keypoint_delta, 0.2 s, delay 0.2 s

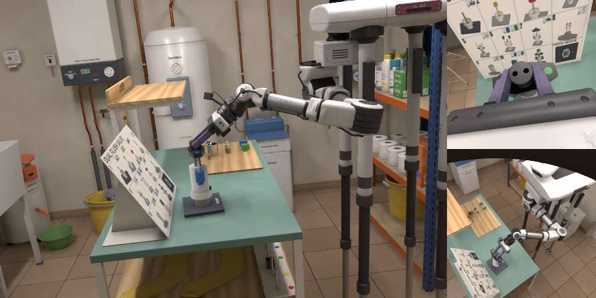R -124 348 1310, -80 60 -6, -7 1 100, 38. Base. Camera 572, -3 28 96, 100 10 0

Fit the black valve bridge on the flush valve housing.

R497510499503504511505504491 B500500500
